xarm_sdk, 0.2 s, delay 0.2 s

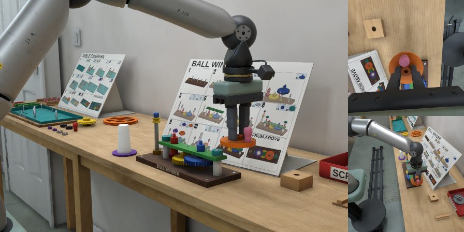R 586 -159 116, 1 0 -100, -100 -1 -1, 23. Base. Camera -97 -842 328, 59 79 -17, 80 -60 -1
arm.set_servo_cartesian([586.4, -159.2, 115.6, -179.6, -0.2, -89.7])
arm.set_gripper_position(176)
base.move(0.0, 0.0, 0.0)

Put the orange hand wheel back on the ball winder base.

arm.set_servo_cartesian([567.2, -73.2, 127.6, -179.8, -0.2, -89.7])
arm.set_gripper_position(0)
